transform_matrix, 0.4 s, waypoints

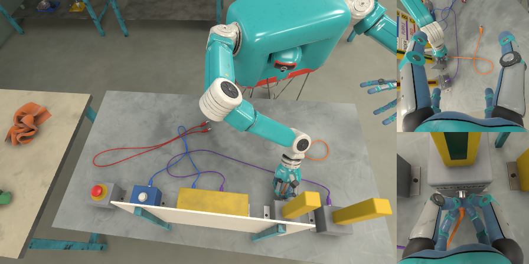R 591 -223 50, 60 -28 -75, -78 -40 -48, 5, tips 0 -5 117, 5 0 116, 0 13 120, -16 0 122. L 437 96 270, -14 -79 -59, -98 20 -3, 126, tips 0 73 123, 73 0 123, 0 -73 123, -73 0 123. Base. Camera 694 -505 860, -48 7 -87, 27 96 -7
right matrix: 0.169 -0.780 0.602 0.591 -0.871 -0.404 -0.279 -0.223 0.461 -0.478 -0.748 0.050; gripper: 0.005; thumb: 0.000 -0.005 0.117; index: 0.005 0.000 0.116; middle: 0.000 0.013 0.120; ring: -0.016 0.000 0.122
left matrix: -0.147 -0.979 -0.143 0.437 -0.576 0.202 -0.792 0.096 0.804 -0.034 -0.594 0.270; gripper: 0.126; thumb: 0.000 0.073 0.123; index: 0.073 0.000 0.123; middle: 0.000 -0.073 0.123; ring: -0.073 0.000 0.123
base: 0.000 0.000 0.000

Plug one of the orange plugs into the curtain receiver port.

right matrix: 0.164 -0.776 0.610 0.589 -0.868 -0.407 -0.284 -0.221 0.468 -0.483 -0.740 0.050; gripper: 0.000; thumb: 0.000 0.008 0.107; index: -0.017 0.000 0.098; middle: 0.000 -0.017 0.097; ring: 0.018 0.000 0.095
left matrix: -0.147 -0.979 -0.143 0.439 -0.577 0.202 -0.792 0.096 0.804 -0.034 -0.594 0.270
base: 0.000 0.000 0.001
